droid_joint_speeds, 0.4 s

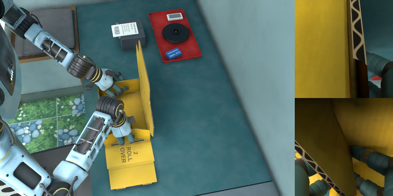R joints 15 25 -50 104 19 -87 -36, 398 -102 17, 19 0 -98, 6 100 1, 0, tips 18 -1 123, 19 14 127, -19 7 126, -19 -9 126. L joints 3 31 -52 113 -13 -65 -33, 426 103 40, 65 -5 -76, 10 100 2, 6, tips 19 11 129, 19 -11 128, -19 -10 129, -19 11 129. Torso joints 773. Base. Camera 346 -615 1022, 14 54 -83, 97 -26 -1

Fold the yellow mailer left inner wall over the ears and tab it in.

[0.00, 0.00, 0.00, 0.00, 0.00, 0.00, 0.00, 1.00, 0.000, 0.000, 0.000, 0.000, 0.000, 0.000, 0.000, 0.000, 0.000, 0.000, 0.000, 0.000, 0.00, 0.00, 0.00, -0.01, 0.00, 0.01, 0.00, 0.90, 0.000, 0.007, 0.001, 0.000, -0.010, 0.001, 0.000, -0.016, 0.005, 0.000, 0.013, 0.005, -0.001, 0.000, 0.000, 0.000]
